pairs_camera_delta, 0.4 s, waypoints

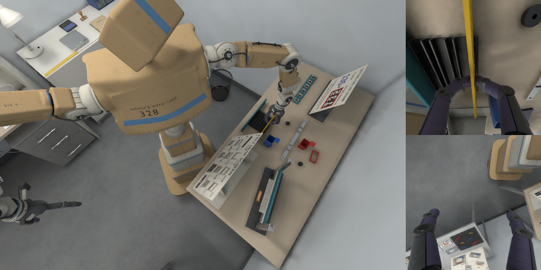R -523 276 677, 5 41 91, 93 -35 10, 126, tips 0 -74 146, 0 74 147. L 429 -79 1222, -11 59 80, 77 56 -31, 0, tips 0 8 145, 0 -8 146. Base. Camera 1149, -5 -41 -91

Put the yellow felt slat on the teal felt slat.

R: position x=+0 y=+0 z=+0 rotation rx=+0.0 ry=+0.0 rz=+0.0 | L: position x=-23 y=-12 z=-150 rotation rx=-0.2 ry=-1.2 rz=-1.8 thumb thumb_x=+0 thumb_y=-24 thumb_z=-14 index index_x=+0 index_y=+35 index_z=-24 | base forward=+0 left=+0 turn_left=+0.0
